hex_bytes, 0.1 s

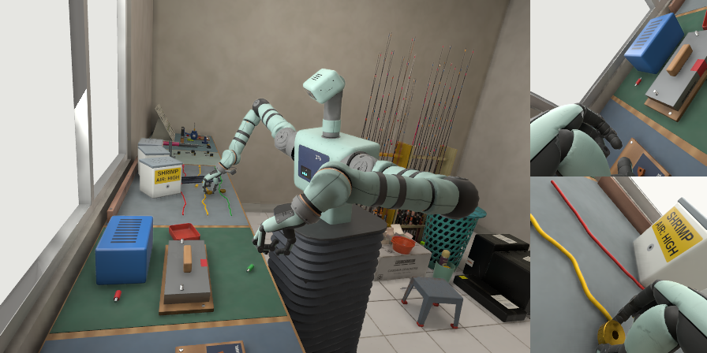R -210 552 1479, 0 100 0, -95 0 -30, 13, tips 12 21 104, 13 57 105, 5 37 56. L 57 352 600, 0 100 0, 100 0 4, 5, tips 14 -26 90, 15 -52 92, 5 -37 62. Base. Camera 569, 3 29 96, 99 -12 0

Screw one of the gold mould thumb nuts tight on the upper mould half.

813809758800800800FE2800800800800800800800800800800800800800800800EEC800800800800800800800800800800800800
